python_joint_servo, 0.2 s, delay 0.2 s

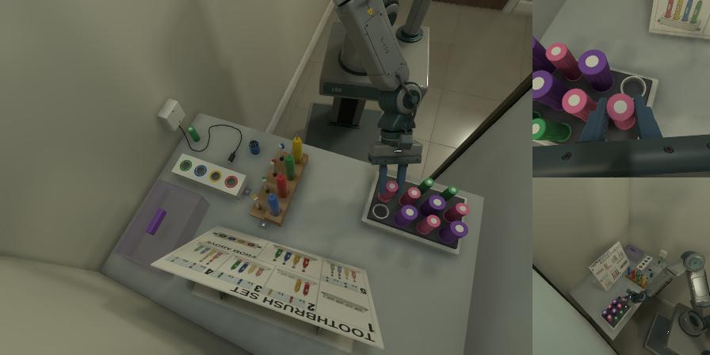R joints 40 36 63 132 -126 31 -69, 565 113 94, 67 16 -72, 21 -98 -2, 29. Torso joints 472. Camera 889 -54 775, -39 -20 -90, -24 96 -11
arm.servo_j([0.700, 0.631, 1.097, 2.301, -2.195, 0.549, -1.205])
arm.gripper.move(0.029)
torso.move(0.472)

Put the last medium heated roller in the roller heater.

arm.servo_j([0.689, 0.668, 1.087, 2.305, -2.234, 0.578, -1.187])
arm.gripper.move(0.019)
